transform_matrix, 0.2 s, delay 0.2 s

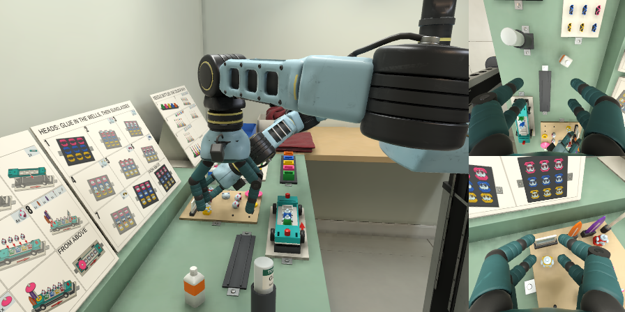R 584 -74 73, 73 -16 -67, -22 -98 0, 33, tips 19 -25 131, 19 25 130, -19 25 131, -19 -25 131. L 453 259 202, 0 0 -100, 100 2 0, 69, tips 19 43 131, 19 -43 131, -19 -43 131, -19 43 131. Base. Camera 345 814 450, 16 -95 -28, -99 -16 -1
right matrix: 0.653 -0.216 0.726 0.584 -0.142 -0.976 -0.163 -0.074 0.744 0.003 -0.668 0.073; gripper: 0.033; thumb: 0.019 -0.025 0.131; index: 0.019 0.025 0.130; middle: -0.019 0.025 0.131; ring: -0.019 -0.025 0.131
left matrix: -0.019 1.000 -0.001 0.453 1.000 0.019 -0.003 0.259 -0.003 -0.001 -1.000 0.202; gripper: 0.069; thumb: 0.019 0.043 0.131; index: 0.019 -0.043 0.131; middle: -0.019 -0.043 0.131; ring: -0.019 0.043 0.131
base: 0.000 0.000 0.000

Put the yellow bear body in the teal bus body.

right matrix: 0.654 -0.208 0.728 0.585 -0.142 -0.978 -0.152 -0.075 0.743 -0.004 -0.669 0.046
left matrix: -0.019 1.000 -0.001 0.453 1.000 0.019 -0.001 0.259 -0.001 -0.001 -1.000 0.201; gripper: 0.070; index: 0.019 -0.042 0.131
